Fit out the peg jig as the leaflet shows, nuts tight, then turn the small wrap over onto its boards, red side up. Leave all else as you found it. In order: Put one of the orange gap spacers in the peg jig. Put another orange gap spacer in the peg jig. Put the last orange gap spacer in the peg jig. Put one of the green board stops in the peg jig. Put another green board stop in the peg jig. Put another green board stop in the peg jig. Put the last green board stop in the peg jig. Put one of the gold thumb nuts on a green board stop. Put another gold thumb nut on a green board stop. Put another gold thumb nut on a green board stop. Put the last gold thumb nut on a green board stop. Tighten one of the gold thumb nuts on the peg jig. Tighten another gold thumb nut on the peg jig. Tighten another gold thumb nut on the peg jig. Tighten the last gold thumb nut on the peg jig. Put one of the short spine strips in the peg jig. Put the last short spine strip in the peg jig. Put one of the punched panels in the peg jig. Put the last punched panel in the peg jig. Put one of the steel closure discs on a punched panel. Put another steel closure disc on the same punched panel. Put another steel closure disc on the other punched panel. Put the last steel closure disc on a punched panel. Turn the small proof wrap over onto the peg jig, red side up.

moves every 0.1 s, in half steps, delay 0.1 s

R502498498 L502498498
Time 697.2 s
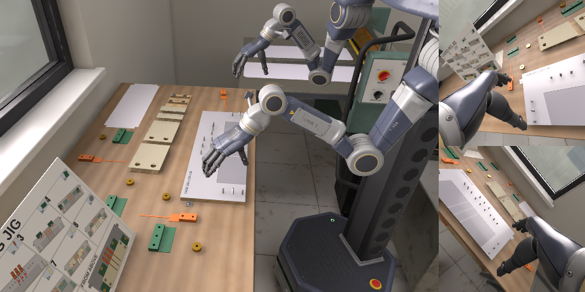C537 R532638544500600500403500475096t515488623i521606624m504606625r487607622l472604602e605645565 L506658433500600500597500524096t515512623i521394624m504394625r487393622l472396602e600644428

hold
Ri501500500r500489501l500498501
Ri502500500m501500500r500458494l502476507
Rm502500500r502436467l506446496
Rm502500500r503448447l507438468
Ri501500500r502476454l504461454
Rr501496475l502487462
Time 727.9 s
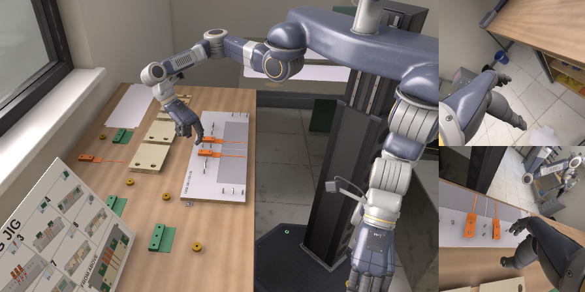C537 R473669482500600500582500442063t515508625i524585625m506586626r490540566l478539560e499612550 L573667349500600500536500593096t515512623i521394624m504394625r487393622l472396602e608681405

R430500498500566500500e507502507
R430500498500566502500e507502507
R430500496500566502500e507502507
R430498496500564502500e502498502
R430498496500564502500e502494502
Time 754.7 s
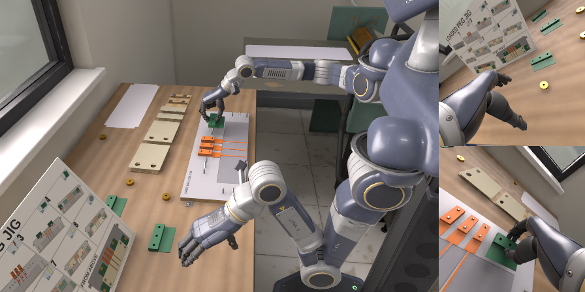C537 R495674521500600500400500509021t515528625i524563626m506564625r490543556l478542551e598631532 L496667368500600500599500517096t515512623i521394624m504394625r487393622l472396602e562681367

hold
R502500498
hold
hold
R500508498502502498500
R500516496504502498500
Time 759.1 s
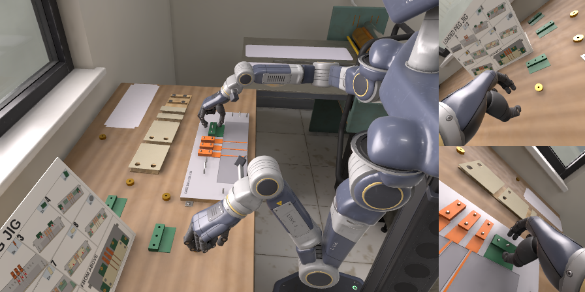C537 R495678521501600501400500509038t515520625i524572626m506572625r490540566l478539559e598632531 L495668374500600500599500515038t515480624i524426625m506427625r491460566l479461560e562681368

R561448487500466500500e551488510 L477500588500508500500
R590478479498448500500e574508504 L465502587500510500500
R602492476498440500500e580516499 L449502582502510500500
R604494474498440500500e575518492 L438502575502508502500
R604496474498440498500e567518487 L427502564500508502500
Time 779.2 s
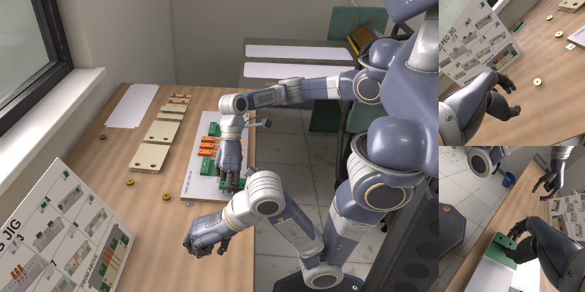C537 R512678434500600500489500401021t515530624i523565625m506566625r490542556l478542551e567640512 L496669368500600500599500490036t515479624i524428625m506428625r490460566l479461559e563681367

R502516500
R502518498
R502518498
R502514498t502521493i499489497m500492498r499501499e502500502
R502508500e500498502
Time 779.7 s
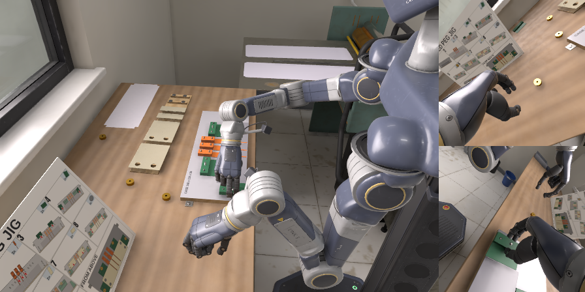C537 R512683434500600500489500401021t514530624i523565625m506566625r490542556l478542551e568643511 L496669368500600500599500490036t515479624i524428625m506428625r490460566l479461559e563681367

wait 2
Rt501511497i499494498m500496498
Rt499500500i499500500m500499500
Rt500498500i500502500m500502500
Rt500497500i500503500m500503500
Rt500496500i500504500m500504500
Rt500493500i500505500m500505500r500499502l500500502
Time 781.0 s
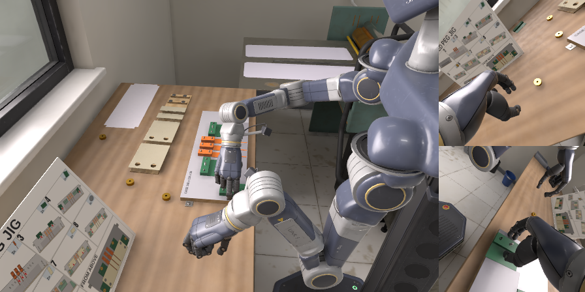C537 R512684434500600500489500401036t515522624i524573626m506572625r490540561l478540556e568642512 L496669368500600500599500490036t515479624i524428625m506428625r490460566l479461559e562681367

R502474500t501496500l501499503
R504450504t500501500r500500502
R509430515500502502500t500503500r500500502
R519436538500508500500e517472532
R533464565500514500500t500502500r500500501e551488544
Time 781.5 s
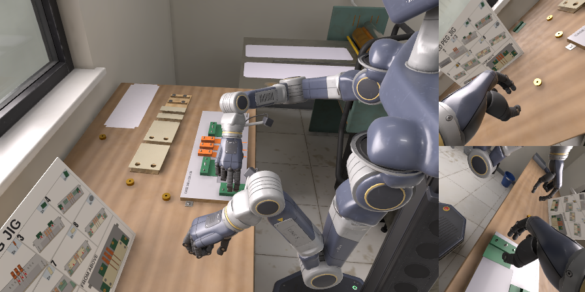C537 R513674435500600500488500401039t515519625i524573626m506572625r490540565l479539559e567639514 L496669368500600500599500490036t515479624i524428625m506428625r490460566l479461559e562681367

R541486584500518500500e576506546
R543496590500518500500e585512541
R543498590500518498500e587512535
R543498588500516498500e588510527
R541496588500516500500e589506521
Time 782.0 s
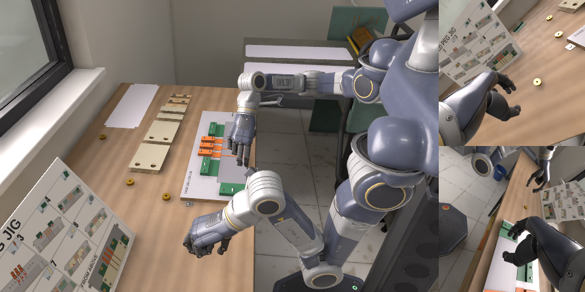C537 R523669458500600500472500404037t515521625i524573626m506572625r490541566l479539559e588639526 L496668368500600500599500490036t515479624i524428625m506428625r490460566l479461559e562681367

R543498588502518500500
R543498588502518498500
R541496590500518498500
R541496590500518498500e574498500
R541498588502518500500e570494498
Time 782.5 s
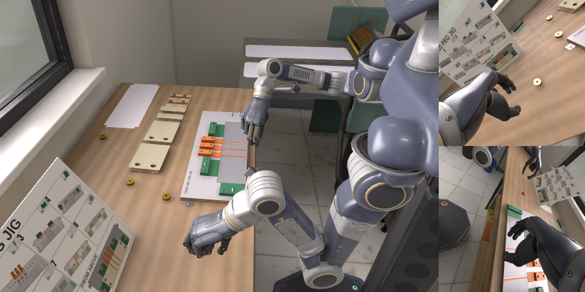C537 R535669483500600500456500410037t515521625i524573626m506572625r490541566l479539559e613642529 L496668368500600500599500490036t515479624i524428625m506428625r490460566l479461559e563681367

R541498584502516500500e563496493
R540496580500516500500e553498490
R531496567500514498500e539496493
R522498548502510498500e524496496
R514498527e512494499
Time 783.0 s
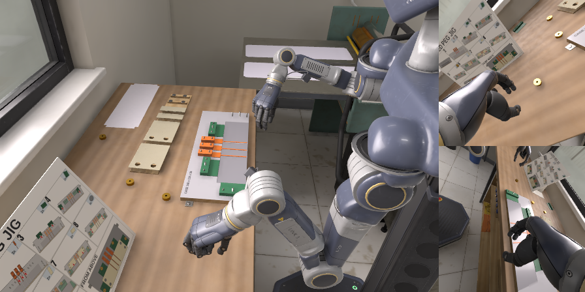C537 R545668506500600500442500418037t515521625i524573626m506572625r490541566l479539559e630641527 L496668368500600499599500490036t515479624i524428625m506428625r490460566l479461559e562681367

R505498508500502500500 L500500498
hold
hold
hold
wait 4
R502500496
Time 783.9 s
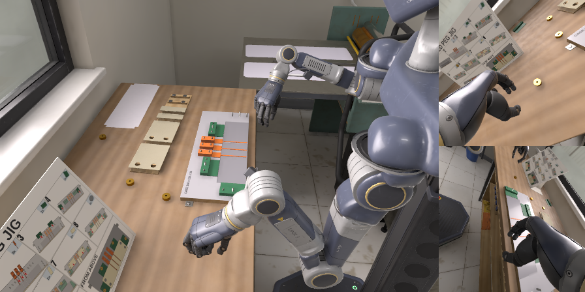C537 R547668509500600500440500420037t515521625i524573626m506572625r490541566l479539559e632641526 L496668368500600499599500490036t515479624i524428625m506428625r490460566l479461559e562681367

R506504497502504496500
R512508499505512492500e504508494
R518514499505522488500e509516489
R524520500507532485500e515522483
R528522500509540483500e518524477
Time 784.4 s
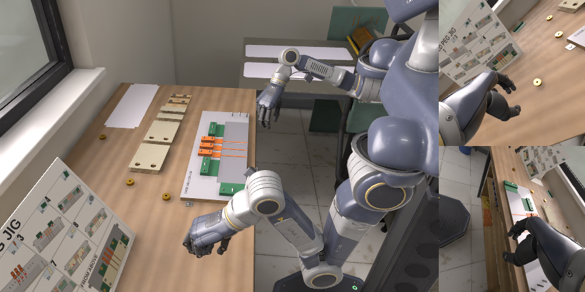C537 R550671510507600503431507428037t515521625i524573626m506572625r490541566l479539559e633643525 L496668368500600499599500490036t515479624i524428625m506428625r490460566l479461559e562681367

R528520500509548485500e520528474
R528516500511556487500e523530470
R526512502513562489500e521532466
R524506504512568495500e519532463
R520498506510572501500e519532461
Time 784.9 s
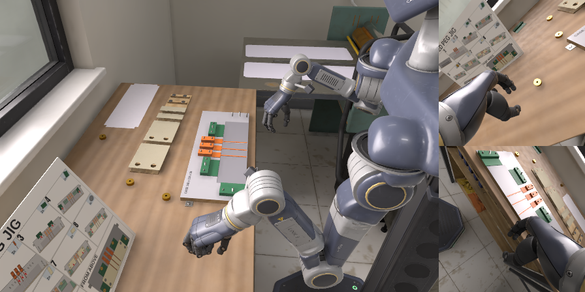C537 R558676511522597505406523474037t515521625i524573626m506572625r490541566l479539559e639651517 L496668368500600499599500490036t515479624i524428625m506428625r490460566l479461559e562681367

R515490507509572507500e515532461
R511484507509570513500e511530463
R509480509507566517500e509526465
R509476511507560519500e507522468
R509476509505550518500e504518472
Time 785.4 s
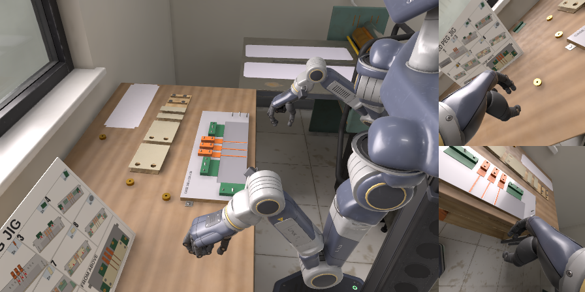C537 R561672513512599499409512540037t515521625i524573626m506572625r490541566l479539559e643660506 L496668368500600499599500490036t515479624i524428625m506428625r490460566l479461559e562681367

R507478507503540516500e502514478
R506482504503528512500e499510486
R504490502502516506500e501506492
R502496500500506502500e500502498
hold
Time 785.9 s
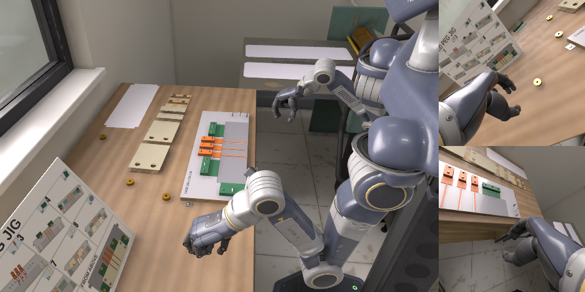C537 R562668515500600499424501564037t515521625i524573626m506572625r490541566l479539559e644663500 L496668368500600499599500490036t515479624i524428625m506428625r490460566l479461559e563681367

hold
hold
R502494500 L502496498
R502484500e500486502 L502484498e498486498
R500468498e502468498 L500468498e500468498
R502454498e500456500 L500456498e498456500
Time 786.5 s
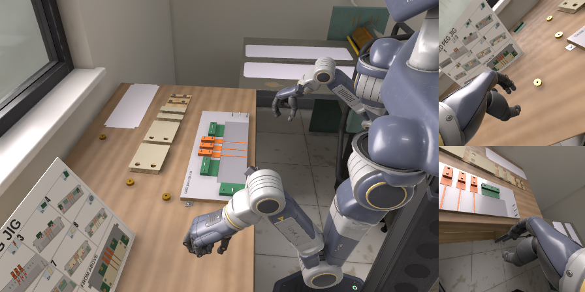C537 R562666515500600499423501564037t515521625i524573626m506572625r490541566l479539559e644662500 L496667368500600499599500490036t515479624i524428625m506428625r490460566l479461559e562680367

R502448498e497454508 L502450498e490456501
R500450498e497456510 L502450498e490458503
R500456498e500458502 L502456500e496458502
R502460498e500460498 L502460500e502460500
R502466498e505464490 L502466498e508462499
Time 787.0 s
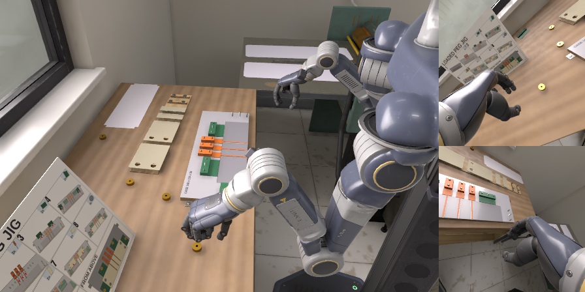C537 R561653515500600499423501564037t515521625i524573626m506572625r490541566l479539559e643649502 L496654369500600499599500490036t515479624i524428625m506428625r490460566l479461559e560667367

R502480498e507476487 L502480498e514472497
hold
hold
hold
L500498498
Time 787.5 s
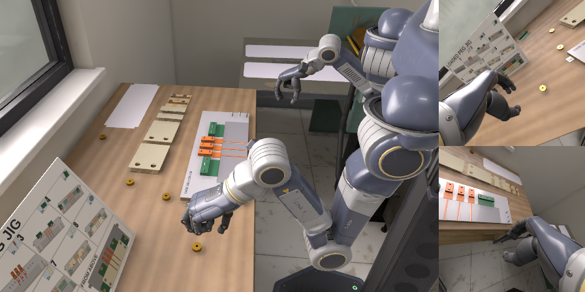C537 R562649515500600499423501564037t515521625i524573626m506572625r490541566l479539559e644644500 L496649368500600499599499490036t515479624i524428625m506428625r490460566l479461559e563662367

hold
B502498497
B508491489
B515483479
R499504508500500500500 B522475468
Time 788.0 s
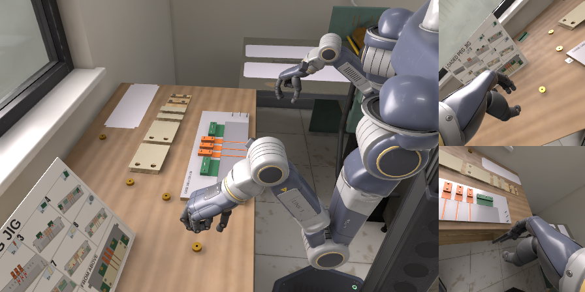C537 R563648517500600500424500565037t515521625i524573626m506572625r490541566l479539559e645644502 L495649371500600500599500488036t515479624i524428625m506428625r490460566l479461559e561662370

B528467459
B533461452
B536456446
B539453441
B540451439
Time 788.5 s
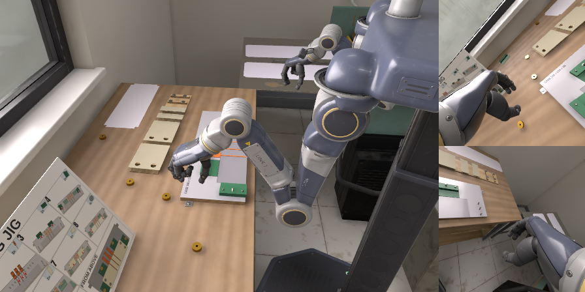C537 R574649548501600500436500577037t515521625i524573626m506572625r490541566l479539559e653644519 L482650416500600500596500472036t515479624i524428625m506428625r490460566l479461559e548662402

B540450439
B539452441
B537455445
B533460450
B529466457
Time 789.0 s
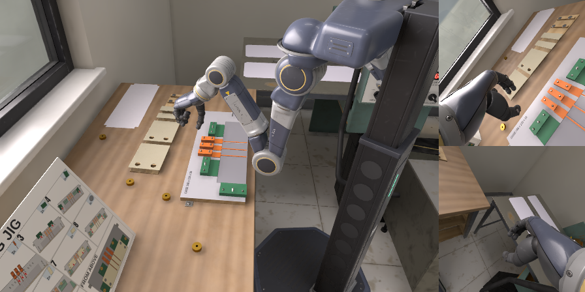C537 R598649587500600499456501590037t515521625i524573626m506572625r490541566l479539559e668644540 L479649479500600499587499451036t515479624i524428625m506428625r490460566l479461559e540662451

B523473466
B517481476
B510490486
hold
hold
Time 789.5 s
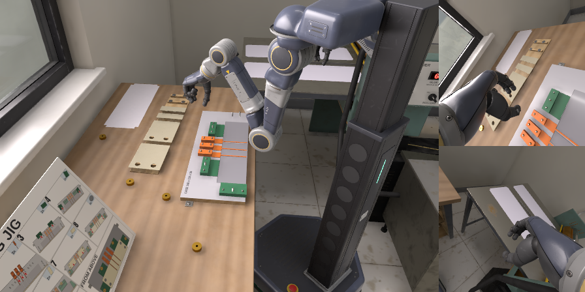C537 R614649605500600499466501594037t515521625i524573626m506572625r490541566l479539559e677644549 L483649511500600499581500441036t515479624i524428625m506428625r490460566l479461559e540662476

hold
hold
hold
hold
hold
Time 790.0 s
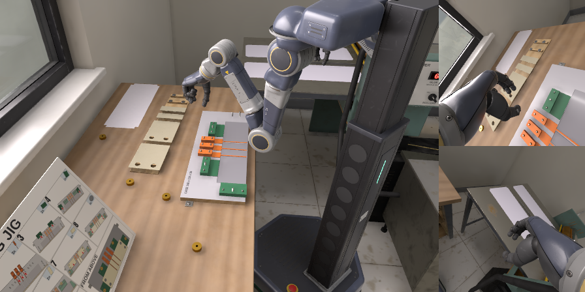C537 R614649604500600500466500594037t515521625i524573626m506572625r490541566l479539559e677644549 L483649511500600499581500441036t515479624i524428625m506428625r490460566l479461559e539662475

hold
R500498496 L485502483500498500500t500504500i500497500m500496500
L470506469500494500500t500512500i500488500m500488500
L452510454500490500500t500520500i500480500m500480500
L439512441500486500500t500525500i500475500m500476500
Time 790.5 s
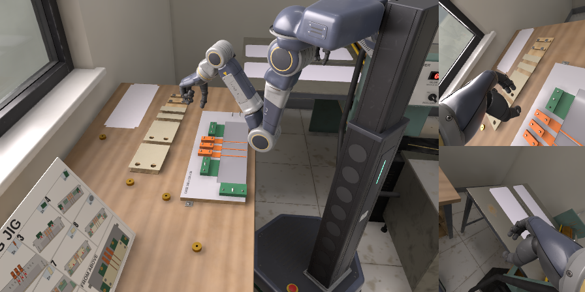C537 R614649604500600500466500594037t515521625i524573626m506572625r490541566l479539559e677644549 L479650508500600499582499443043t515482624i524424625m506424625r490460566l479461559e539662476

L431514434500484500500t501521500i500477499m500477500
L427514430502484502500t500515499
L427514430500484502500
L427514430500484500500t500503499
L427514430500484500500
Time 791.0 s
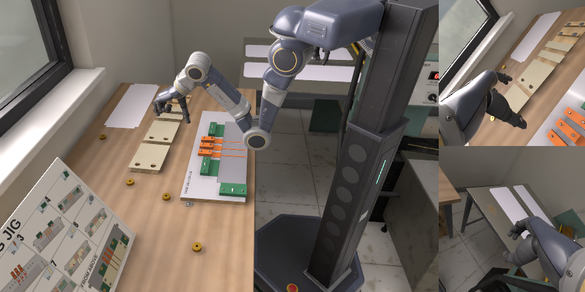C537 R614649604500600500466500594037t515521625i524573626m506572625r490541566l479539559e677644549 L460654490500600500589500455096t515511623i524394624m506394625r490460566l479461559e532660477

L427516430500484502500
L427516430500484502500
L427514432500484502500
L427514432498484502500
L427514432498484502500
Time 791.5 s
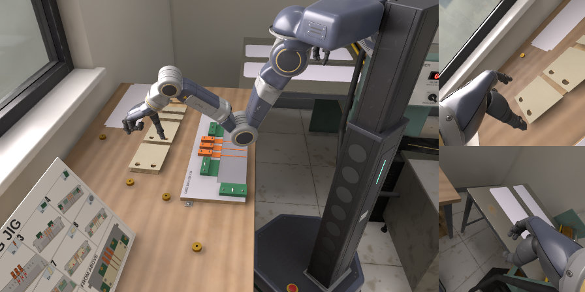C537 R614649604500600500466500594037t515521625i524573626m506572625r490541566l479539559e677644549 L439659471501600501595499469096t515512623i524395624m506394625r490460566l479461559e519656477

L427514430500484502500
L427514430500484502500
L427514432500484502500
L427512432500484502500
L429512432498484502500
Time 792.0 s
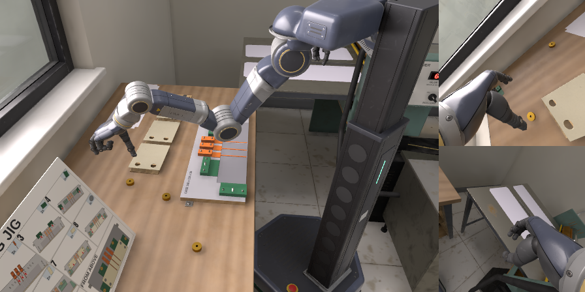C537 R614649604500600500466500594037t515521625i524573626m506572625r490541566l479539559e677644549 L419663452501600501599499484096t515512623i524395624m506394625r490460566l479461559e504648472

L429514432498484502500
L427514432500482502500
L427514432500482502500
L433518438498484502500
L442524445498486502500
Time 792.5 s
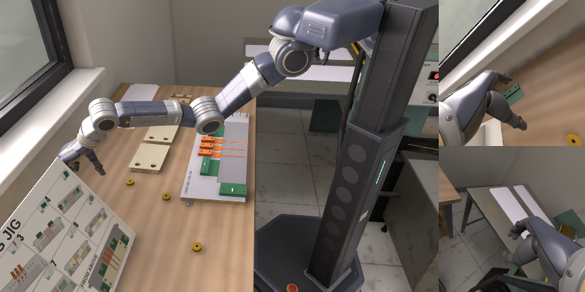C537 R613648604500600500466500594037t515521625i524573626m506572625r490541566l479539559e677644549 L396668431501600501600499501096t515512623i524395624m506394625r490460566l479461559e488631460

L461526463498490504500
L481526482
L494516496
hold
hold
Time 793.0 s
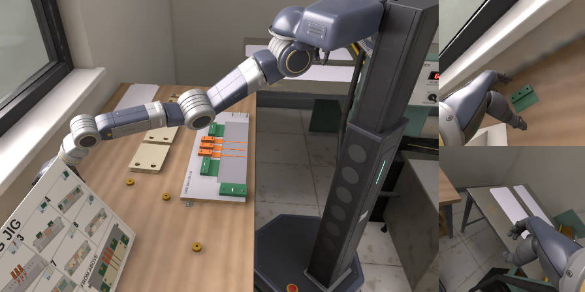C537 R613648604500600500466500594037t515521625i524573626m506572625r490541566l479539559e677644549 L389675424500600500600500506096t515512623i524395624m506394625r490460566l479461559e485625454

hold
hold
L504516500
L508534501500498500500
L508544499
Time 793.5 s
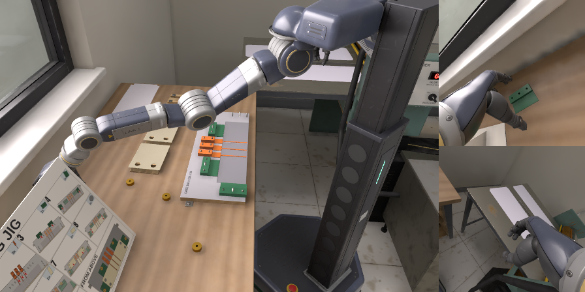C537 R614648604500600500466500594037t515521625i524573626m506572625r490541566l479539559e677644549 L389677424500600500600500507096t515512623i524395624m506394625r490460566l479461559e485626454

L506542498502498500500
L506538498
L506532500
L512518501
L520504502
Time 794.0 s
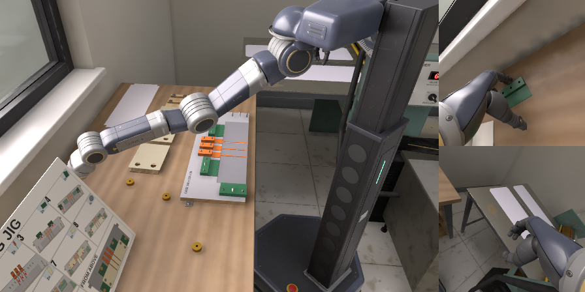C537 R613648604500600500466500594037t515521625i524573626m506572625r490541566l479539559e677644549 L390688424500600501600500508096t515512623i524395624m506394625r490460566l479461559e487627453

L528498502
L536498503
L540498503
L538498503
L534498503
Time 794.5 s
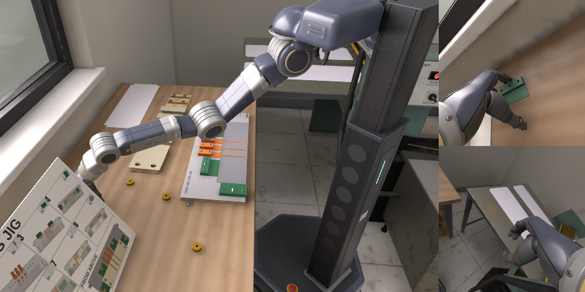C537 R614648604500600500466500594037t515521625i524573626m506572625r490541566l479539559e677644549 L399688425500600501600500508096t515512623i524395624m506394625r490460566l479461559e493637458

L530498502
L518498501
hold
L502498498
hold
hold
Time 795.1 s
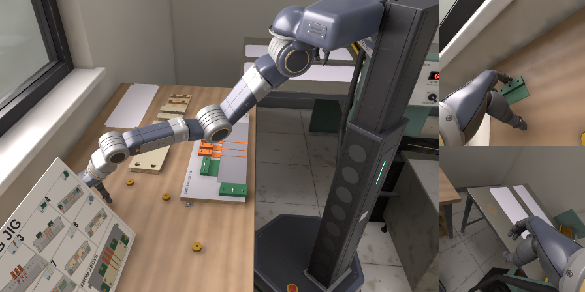C537 R614649604500600500466500594037t515521625i524573626m506572625r490541566l479539559e677644549 L403688425500600501600500508096t515512623i524395624m506394625r490460566l479461559e497642461

hold
L496484500t500487501i500509501m500508500
L490468499t500483501i500512501m500512500
L484460497t500485501i500513500m500512500
L482462497t500488500i500510500m500512500
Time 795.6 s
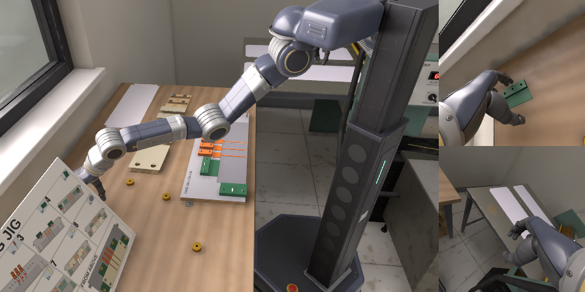C537 R614648604500600500466500594037t515521625i524573626m506572625r490541566l479539559e677644549 L402684425500600501600500508080t515499624i524405626m506403625r490460566l479461559e496640460

L478464498t500486500i500511500m500512500
L474470498t500486500i500512500m500512500
L476474498t500494500i500511500m500512500
L480478496t500497500i500506500m500511500
L490486497t500498500i500505500m500505500
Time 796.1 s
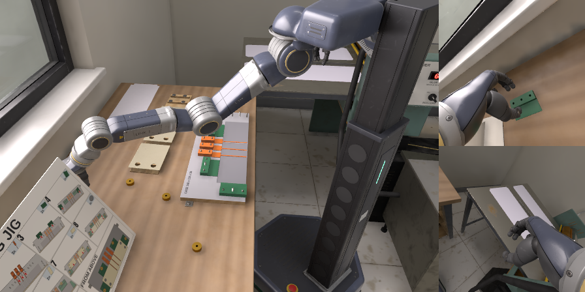C537 R613648604500600500466500594037t515521625i524573626m506572625r490541566l479539559e677644549 L395676424500600501600500508047t515483624i524422625m506421625r490460566l479461559e490633458

L498494500i500504500m500504500
Lt500501500i500501500m500501500
Lt500495499i500503499m500505499r500500499l500500499
Lt500498500i500501500m500501500r499500500l501500500
Lt500494499i500503499m500502499r500500499
L502502498t500501500i500500501m500498500r500500501l500500501
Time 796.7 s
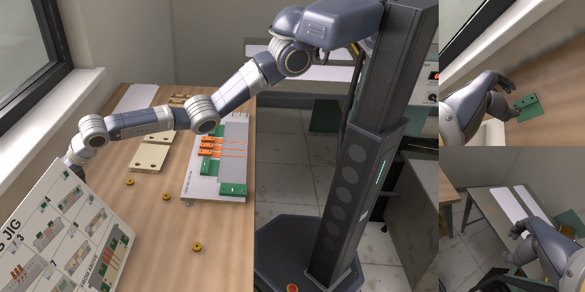C537 R613648604500600500466500594037t515521625i524573626m506572625r490541566l479539559e677644549 L394675424500600501600500508037t515479624i524427625m506428625r490460565l479461559e489631457

L504518498498506500500
L504534498498512500500
L504544498500510500500
L502542500500508500500
L502538500
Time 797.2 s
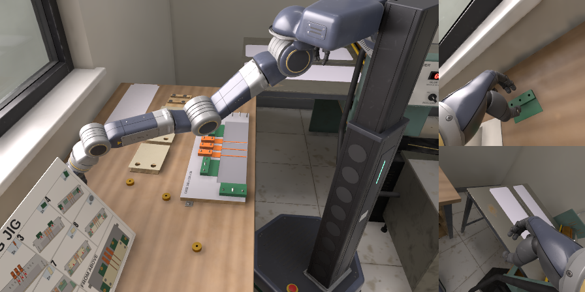C537 R614648604500600500466500594037t515521625i524573626m506572625r490541566l479539559e677644549 L394682424500600500600500502039t515480624i524427626m506426625r490460566l478461560e489631455

L502528500
L502516500
hold
hold
hold
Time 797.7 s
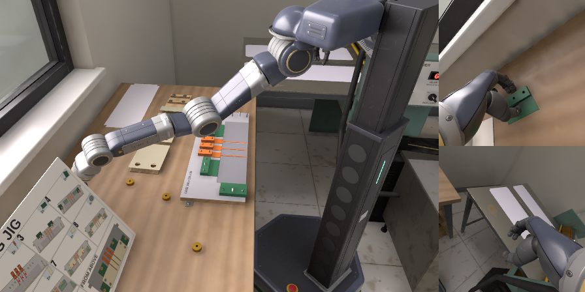C537 R614649604500600500466500594037t515521625i524573626m506572625r490541566l479539559e677644549 L394688424500600500600500500039t515480624i524427626m506426625r490460566l478461560e489631454

Lt500496500i500507499m500504500
hold
Lt500496500m500504500
Lt500496500i500505500m500504500
Lm500504500
Lt500497500i500501500m500504500
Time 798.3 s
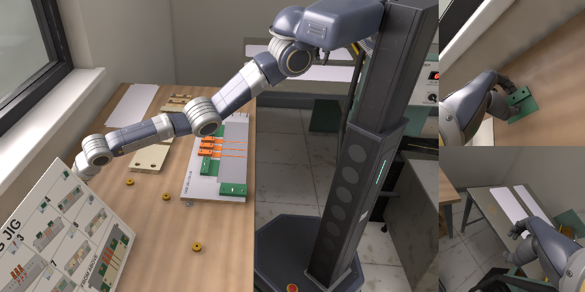C537 R614649604500600500466500594037t515521625i524573626m506572625r490541566l479539559e677644549 L394688424501600500600499500029t515477624i524434625m506432625r490460566l478461560e489631454

Lt500496500i500498500m500504500
Lm500504500
Lt500496500m500499500
Lt500496500m500499500
Lt500493499i499504499m500504499r500500499l500500499
Lt501486496i499508498m500509497r500500497l501500497
Lt501480493i499511497m500513495
Lr500500497
L502488500i499510498r500500497l501499497
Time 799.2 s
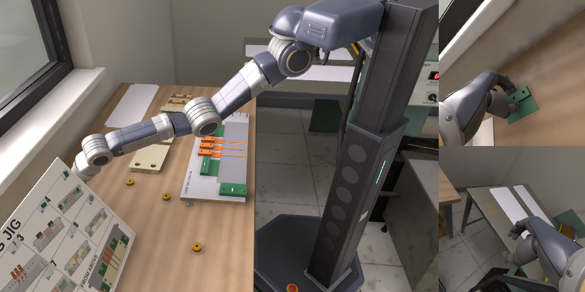C537 R614649604500600500466500594037t515521625i524573626m506572625r490541566l479539559e677644549 L394688424501600500600499500021t515471624i524435625m506435625r490460564l479461558e489631454

L502468500m499512496
L506442502r500500497
L511420507t502480494r500500497l500500498
L528422524500508500500e505512533
L552442548500520500500r500499497l500500498
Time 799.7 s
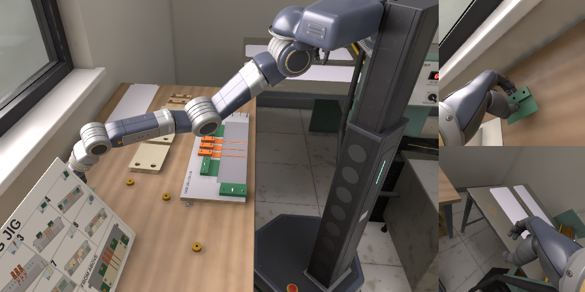C537 R613648604500600500466500594037t515521625i524573626m506572625r490541566l479539559e677644549 L395677425500600500600500500021t515472624i524436625m506436625r491460560l479460554e489632456

L569470564500528500500
L576488570500530500500
L578496573502530498500r499499499l500499499
L578500573502528498500
L576500572500528498500
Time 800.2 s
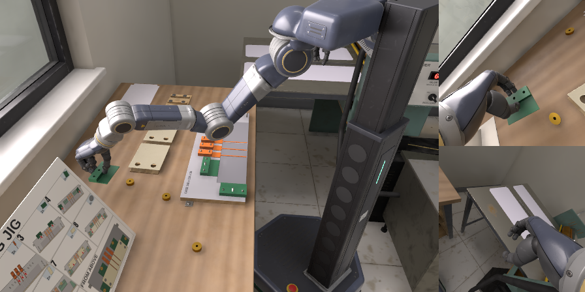C537 R614649604500600500466500594037t515521625i524573626m506572625r490541566l479539559e677644549 L412669442499600499597501476021t516472624i524436626m506436625r490459557l479460552e500644467

L576500572500530498500r500499499l500499499
L578500573502530498500
L578500573502528498500
L576500572502528498500
L576500572502530498500
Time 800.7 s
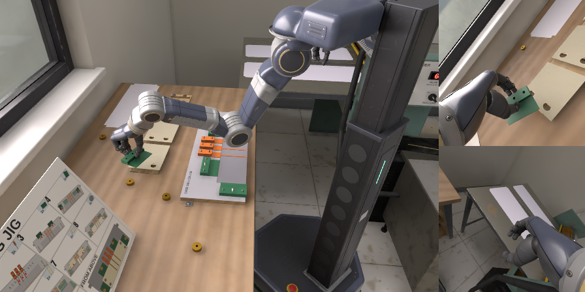C537 R614649604500600500466500594037t515521625i524573626m506572625r490541566l479539559e677644549 L434669462499600499587500451021t516472624i524436626m506436625r490458556l478458551e516655473

L578500573500530498500
L578500573500528498500
L576500572502528498500
L576500570502528498500
L576500570502528500500
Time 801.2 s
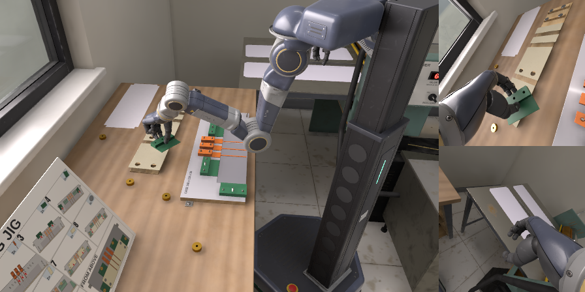C537 R614649604500600500466500594037t515521625i524573626m506572625r490541566l479539559e677644549 L455669483500600499571500429021t516472624i524436626m506436625r490458556l478458551e533661473

L576500572500528500500
L576500572500528498500
L574500570502528498500
L574500570502528498500
L576500570500528498500
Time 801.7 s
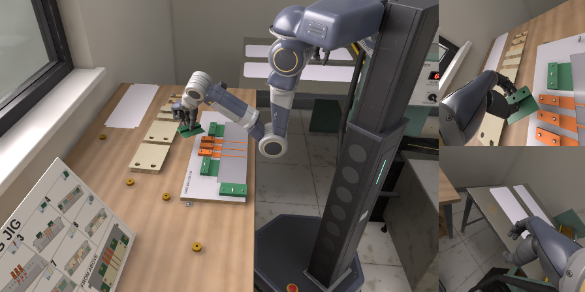C537 R614649604500600500466500594037t515521625i524573626m506572625r490541566l479539559e677644549 L476669503499600500549500413021t516472624i524436626m506436625r490458556l478458551e546663469

L576500570500528500500
L574500570502528500500
L574500570502528498500
L574498570500528498500
L575498568500528500500
